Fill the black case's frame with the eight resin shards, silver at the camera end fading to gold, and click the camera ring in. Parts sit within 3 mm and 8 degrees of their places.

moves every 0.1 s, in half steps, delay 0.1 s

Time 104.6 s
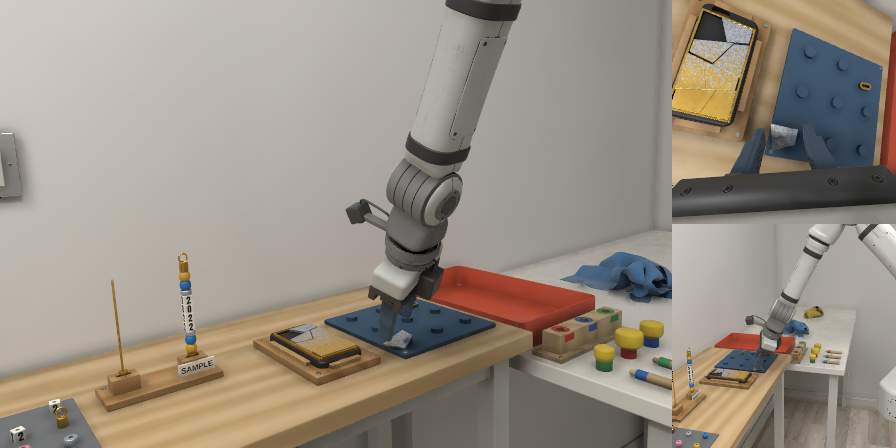C509 R519566446486587548556467576044e554437375

R495520511
R499512506
R501506504
R501502502
hold
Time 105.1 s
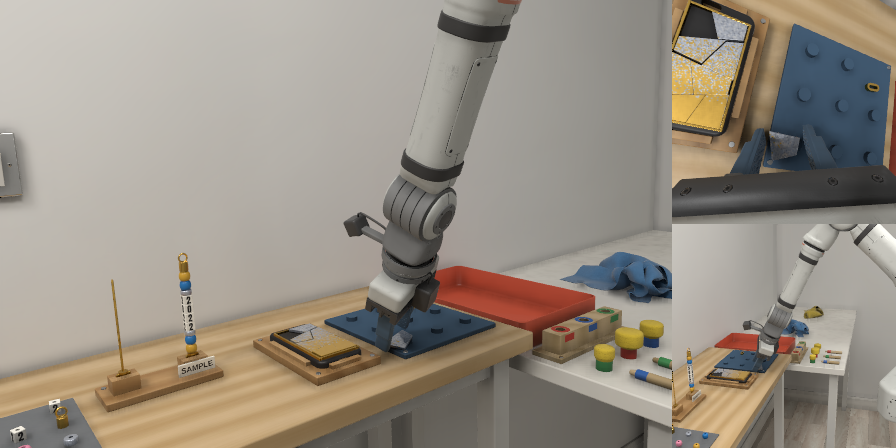C509 R518571449487587548557467575044e552441378

hold
R500500500500500500497
R500498500500500500496
hold
R500498500500500500497
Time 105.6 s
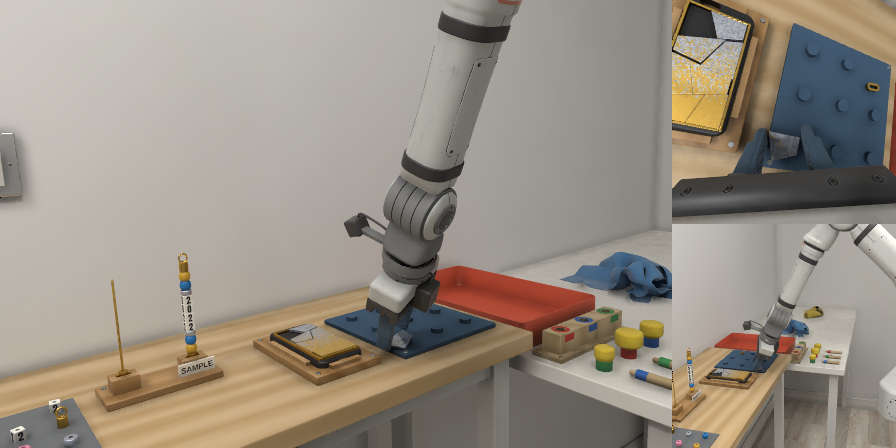C509 R518571449487587548557467575040e552441379

hold
R500500500500500500497
hold
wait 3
R500484500
R498470500500498502500
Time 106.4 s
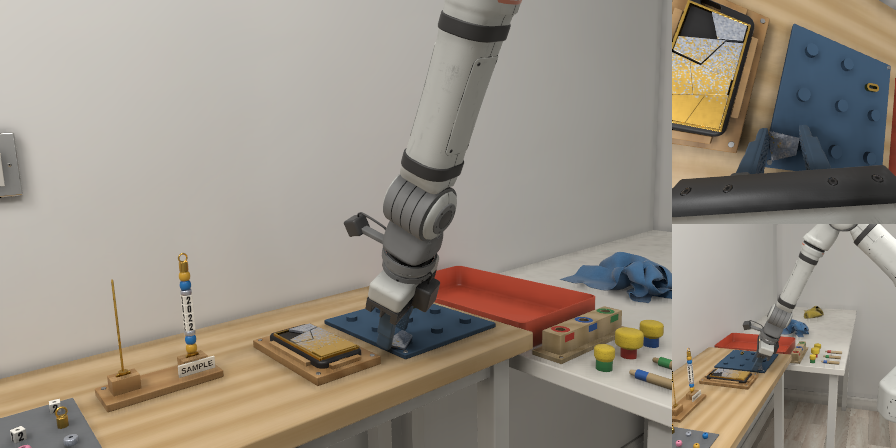C509 R518571449487587548557467575036e552441379

R485462502499488506500
R472468505498474510500
R459476508496460516500
R455482507495450521500
R455484507494444523500
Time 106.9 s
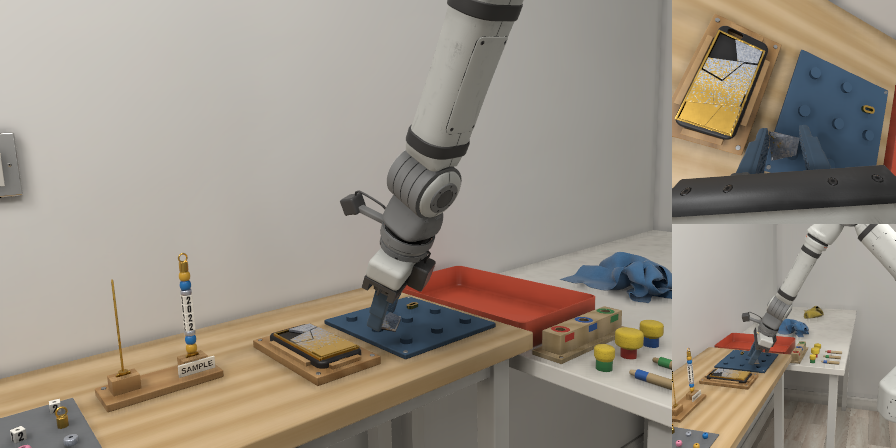C509 R513564450474586543547472584036e555438377

R454486509495442521500
R457492506494442517500
R459494506492442515500
R462496505492440508500
R462496505491440504500
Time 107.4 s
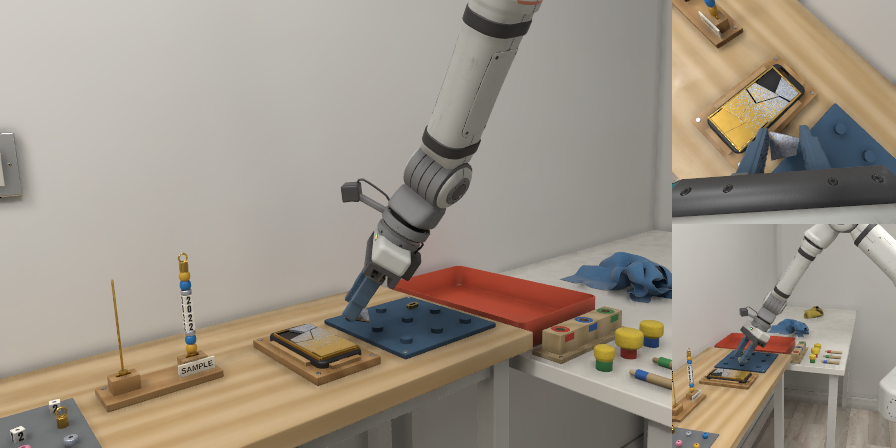C509 R502561451445582518505481598036e560443385

R462498505492440498500
R464500505495440495500
R464504504497440489500
R464506504500442484500
R464508505501444480500
